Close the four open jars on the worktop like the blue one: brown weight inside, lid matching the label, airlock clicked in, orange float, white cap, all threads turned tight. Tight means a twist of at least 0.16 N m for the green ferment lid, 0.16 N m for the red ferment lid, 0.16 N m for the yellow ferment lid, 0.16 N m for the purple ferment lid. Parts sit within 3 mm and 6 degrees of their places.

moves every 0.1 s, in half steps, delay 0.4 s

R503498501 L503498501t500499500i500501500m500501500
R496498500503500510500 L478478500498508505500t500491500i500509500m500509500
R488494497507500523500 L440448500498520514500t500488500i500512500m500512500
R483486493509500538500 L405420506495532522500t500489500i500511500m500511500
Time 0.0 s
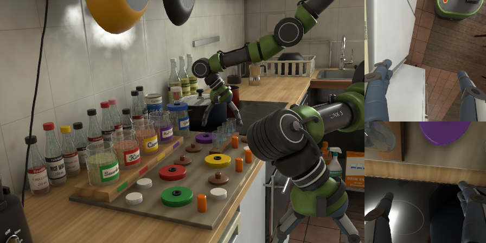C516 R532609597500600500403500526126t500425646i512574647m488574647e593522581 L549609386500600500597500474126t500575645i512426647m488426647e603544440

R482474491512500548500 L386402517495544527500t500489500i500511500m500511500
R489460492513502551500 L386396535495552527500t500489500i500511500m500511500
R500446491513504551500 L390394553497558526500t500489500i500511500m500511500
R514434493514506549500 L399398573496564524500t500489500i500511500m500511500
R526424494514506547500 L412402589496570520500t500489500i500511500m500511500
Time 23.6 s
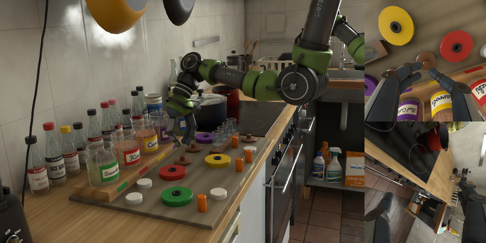C516 R623561629476565572479424562126t500425646i512574647m488574647e656546524 L491599517500600500421500439018t500518645i512483647m488483646e570548471

L499530498
hold
hold
hold
hold
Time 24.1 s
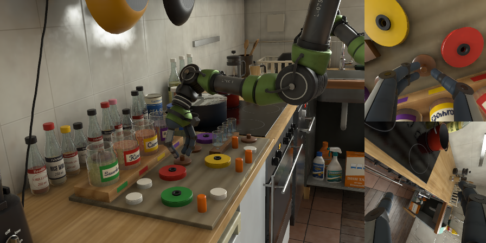C516 R623561629476565572479424562126t500425646i512574647m488574647e656546524 L490609517500600500421500439020t500520645i512482647m488482647e569547472

Lt500496500i500505500m500504500
Lt500495500i500506500m500505500
Lt500495500i500506500m500505500
Lt500495500i500506500m500505500
Lt500495500i500506500m500505500
Lt500498500i500506499m500505500
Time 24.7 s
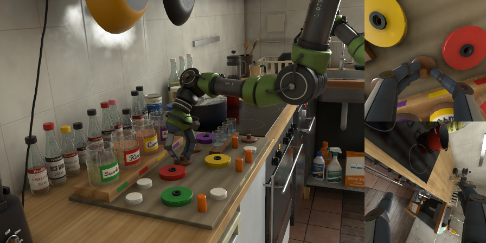C516 R623561629476565572479424562126t500425646i512574647m488574647e656546524 L490610517500600500421500439015t500517645i512485647m488484647e569547472

Lt500497499i500503499m500502499
Lt500493496i500505497m500504497
Lt500489495i500507496m500507496
Li500508496m500508497
hold
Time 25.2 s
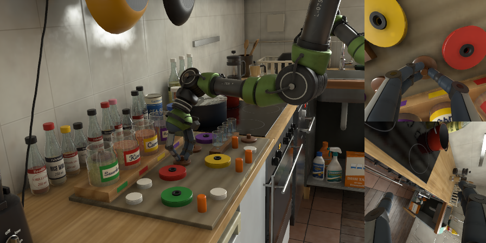C516 R623561629476565572479424562126t500425646i512574647m488574647e656546524 L490609517500600500421500439007t500514646i512490647m488489647e569547472

hold
hold
hold
L502496499
L502484499
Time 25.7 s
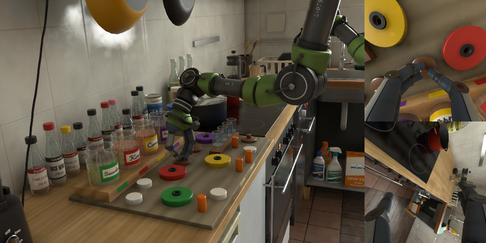C516 R623561629476565572479424562126t500425646i512574647m488574647e656546524 L490610517500600500421500439005t500512645i512490646m488489646e569547472

L500466500
L496436497
L491406495
L482382491
L471372490
L455372484499502498500
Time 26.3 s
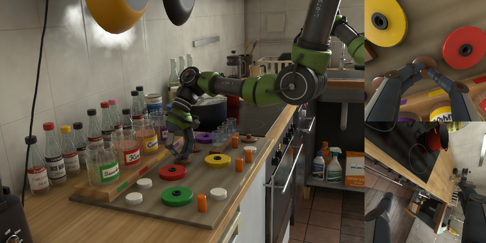C516 R623561629476565572479424562126t500425646i512574647m488574647e656546524 L490607517500600500421500439005t500512645i512490646m488489646e569547471

L437380479
L417394471
L401412465501502497500
L388436460
L378458459
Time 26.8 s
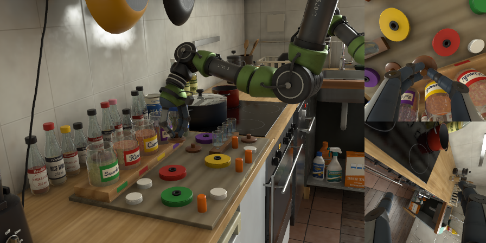C516 R623561629476565572479424562126t500425646i512574647m488574647e656546524 L483583515500600500421500439005t500512645i512490646m488489646e564546474

L375480458500502500500
L381498459
L406512465502502499500
L432518475
L464514486
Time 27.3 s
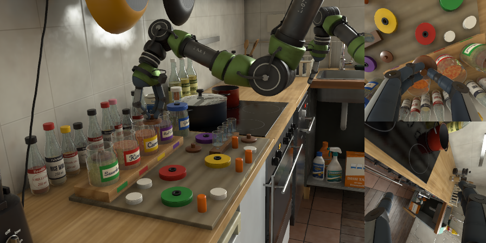C516 R623561629476565572479424562126t500425646i512574647m488574647e656546524 L462571508502600501420502440005t500512645i512490646m488489646e547540479

L485506492501502502500
L496500497
hold
hold
hold
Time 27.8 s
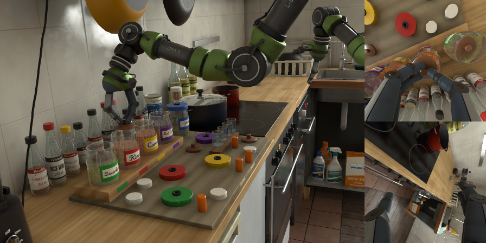C516 R623561629476565572479424562126t500425646i512574647m488574647e656546524 L448573503503600501419503441005t500512645i512490646m488489646e538535479

hold
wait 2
L502506499
L500518500
L500538500
L500552500
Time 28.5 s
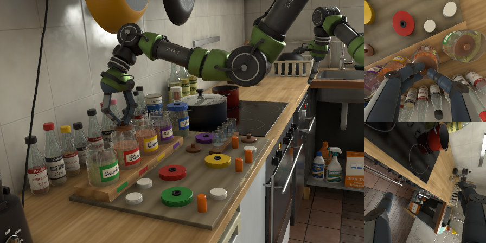C516 R623561629476565572479424562126t500425646i512574647m488574647e656546524 L448573503502600502419503442005t500512645i512490646m488489646e539535479

L502554499
L502544499
L504528498
hold
hold
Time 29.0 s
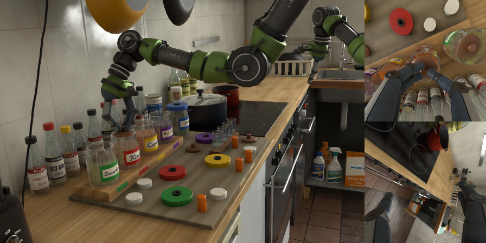C516 R623561629476565572479424562126t500425646i512574647m488574647e656546524 L448580503502600501419503442005t500512645i512490646m488489646e539536478

hold
hold
Lt500493498i500506498m500506498
Lt500498499i500502499m500502499
Lt500501500i500499500m500499500
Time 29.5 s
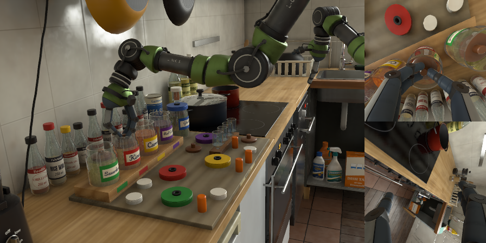C516 R623561629476565572479424562126t500425646i512574647m488574647e656546524 L448584503502600502419503442005t500512645i512490646m488489646e540536478

Lt500502500i500498500m500498500
Li500498500m500498500
hold
L502496499
L502484499
L506470504i500498500
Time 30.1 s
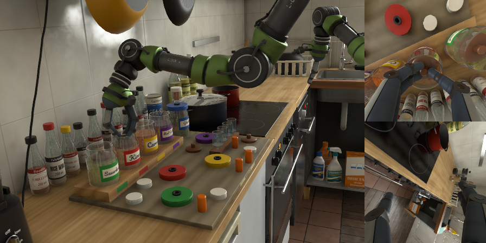C516 R623561629476565572479424562126t500425646i512574647m488574647e656546524 L448584503502600502419503442009t500514645i512488647m488487647e540536478

L527460520500504500500t500501500m500499500
L556458542498508501500
L583464562498510501500
L601472576499510503500
L610482582500510500500
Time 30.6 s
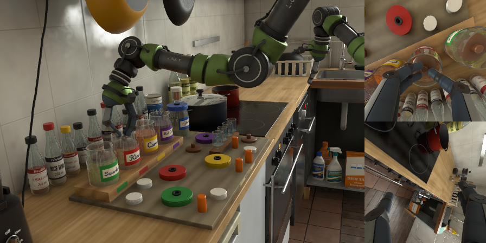C516 R623561629476565572479424562126t500425646i512574647m488574647e656546524 L449580505502600502418503442011t500515645i512486647m488486647e540536478

L614490585500510500500
L614498585500510500500
L614506585500510500500
L614514585500510500500
L613526583500510500500
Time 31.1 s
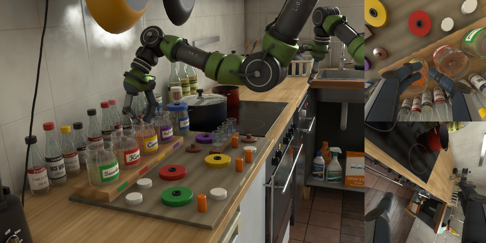C516 R623561629476565572479424562126t500425646i512574647m488574647e656546524 L466576518501600501415501447012t500515645i512486647m488486647e551540481

L609540579500510500500
L602558573500510500500
L585578561500508500500
L567592548500508500500
L543584530500506500500
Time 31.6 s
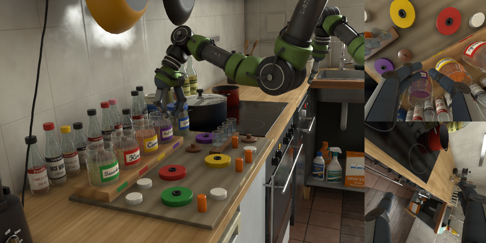C516 R623561629476565572479424562126t500425646i512574647m488574647e656546524 L489580536500600500411500454012t500515645i512486647m488486647e561544482

L526568517
L512542506
hold
hold
hold
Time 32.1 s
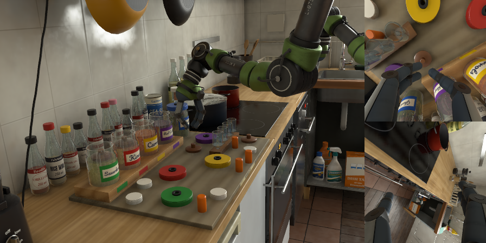C516 R623561629476565572479424562126t500425646i512574647m488574647e656546524 L500596544500600499409500458012t500515645i512486647m488486647e567545482

hold
L501510497t500505500i500496500m500496500
L499522498
L499544498501502502500
L499560498
L499562498
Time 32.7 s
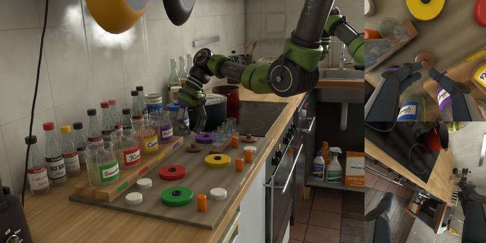C516 R623561629476565572479424562126t500425646i512574647m488574647e656546524 L500598544500600500409500458016t500517645i512484647m488484647e567545482

L502550499
L500530500
L502514499
hold
hold
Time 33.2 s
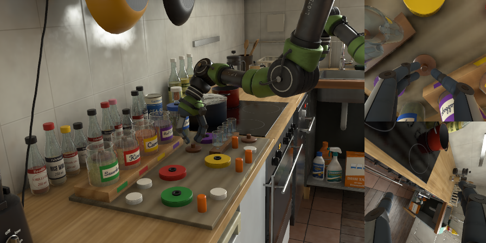C516 R623561629476565572479424562126t500425646i512574647m488574647e656546524 L500608544500600500409500458021t500520645i512482647m488482647e567545482

L501500497
hold
Lt500497500i500505500m500504500
Lt500496500m500505500
Lt500496500i500506500m500505500
Lt500496500i500506500m500505500
Lt500496500i500506500m500505500
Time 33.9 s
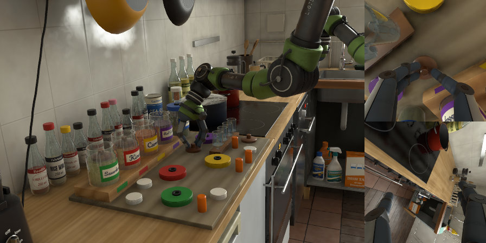C516 R623561629476565572479424562126t500425646i512574647m488574647e656546524 L500610544499600500409500458021t500520645i512482647m488482647e567545482

Lt500496501i500506500m500505500
Lt500501500i500503499m500501499
Lt500496498i500503498m500503498
Lt500492496i500506497m500506497
Lt500489495i500508497m500508497
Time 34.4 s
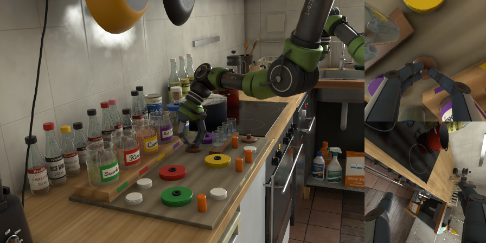C516 R623561629476565572479424562126t500425646i512574647m488574647e656546524 L500610544499600500409500458008t500514645i512490647m488488647e567545482

hold
Li500507497
Lm500508497
hold
L502496499
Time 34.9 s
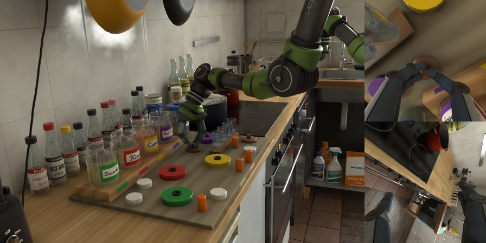C516 R623561629476565572479424562126t500425646i512574647m488574647e656546524 L500610544499600500409500458005t500513644i512492646m488490646e567545482

L502484499
L499466498
L496434497
L491404495
L482380491
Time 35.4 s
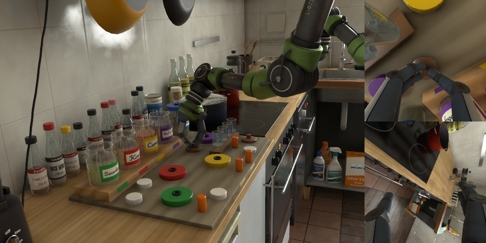C516 R623561629476565572479424562126t500425646i512574647m488574647e656546524 L500609544500600500409500458004t500513644i512492646m488490646e567545482

L472370487501500497500
L455370480
L439376474
L419390465
L405408459499500498500
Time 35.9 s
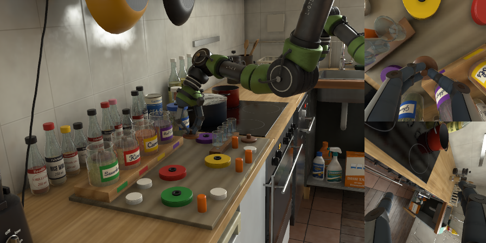C516 R623561629476565572479424562126t500425646i512574647m488574647e656546524 L497590543500600501409500458004t500513644i512492646m488490646e566545482

L390432455501500497500
L381454451
L377482448
L384502451
L408518460500500500500
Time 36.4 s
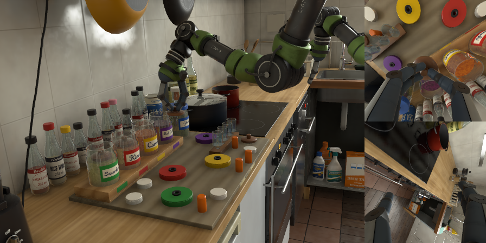C516 R623561629476565572479424562126t500425646i512574647m488574647e656546524 L480571537502600501409502458004t500513644i512492646m488490646e556541486

L438524472502498499500
L468520484
hold
hold
hold
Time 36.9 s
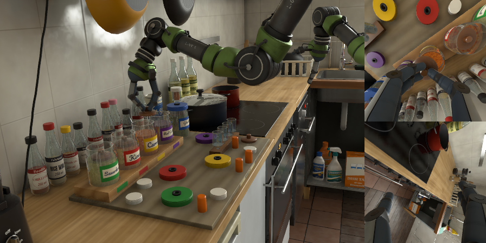C516 R623561629476565572479424562126t500425646i512574647m488574647e656546524 L461572530503600501409503458004t500513644i512492646m488490646e545536487

hold
hold
hold
hold
hold
L502506499
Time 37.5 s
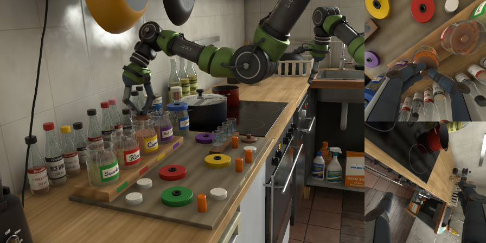C516 R623561629476565572479424562126t500425646i512574647m488574647e656546524 L460574529503600502409503458004t500513644i512492646m488490646e544535487

L502518499498500501500
L502538499
L502554499
L502554499
L502544499
L502526499
hold
